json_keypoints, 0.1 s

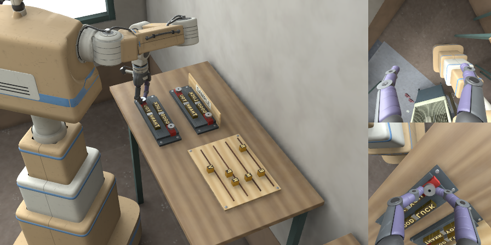R 287 -269 40, 0 0 -100, 100 -8 0, 21, tips 0 -19 146, 0 18 146. L 347 299 275, 0 0 -100, 0 -100 0, 126, tips 0 75 146, 0 -74 147. Base. Camera -1051 -837 1239, 70 21 -68, 28 -96 0
{"right": {"points": [286.7, -269.1, 160.1, 266.6, -267.3, 40.0, 307.0, -270.6, 40.1], "thumb": [0.0, -19.0, 146.0], "index": [0.0, 18.1, 145.8]}, "left": {"points": [346.9, 299.0, 395.4, 346.7, 226.0, 275.4, 346.7, 372.1, 275.4], "thumb": [0.0, 74.6, 146.0], "index": [0.0, -74.0, 146.6]}, "base": [0.0, 0.0, 0.000]}

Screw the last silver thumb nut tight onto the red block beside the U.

{"right": {"points": [287.0, -269.5, 161.8, 264.6, -270.0, 41.8, 309.4, -268.6, 41.8], "thumb": [0.0, -22.0, 146.0], "index": [0.0, 21.1, 145.9]}, "left": {"points": [346.8, 299.0, 395.5, 346.7, 225.9, 275.5, 346.6, 372.0, 275.5]}, "base": [0.0, 0.1, 0.000]}
